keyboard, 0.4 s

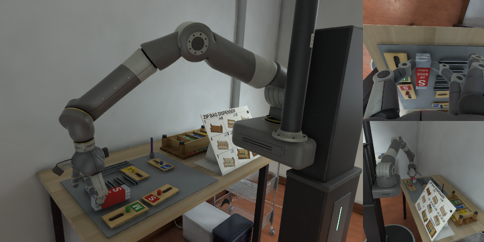R -278 424 682, 7 99 11, -67 -4 74, 34, tips 0 -30 175, 30 111 168, 0 27 177, -30 112 167. Base. Camera 493, 0 24 97, 100 -2 0

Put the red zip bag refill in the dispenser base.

> d33 r58 w60 k1 q11 j1 x15 index 0 -9 5 ring 0 -10 6
